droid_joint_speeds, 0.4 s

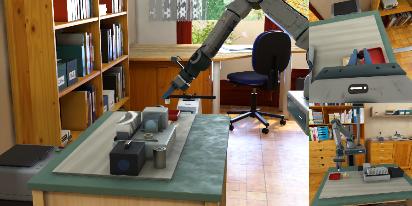R joints 43 49 31 107 -148 19 -54, 678 -204 860, 68 -15 -71, -22 -98 0, 18. Torso joints 512. Camera 577 1829 1317, 7 -97 -23, -100 -7 -1

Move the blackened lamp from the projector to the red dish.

[0.29, 0.31, 0.22, -0.11, -0.04, 0.10, -0.31, 0.88, -0.002]
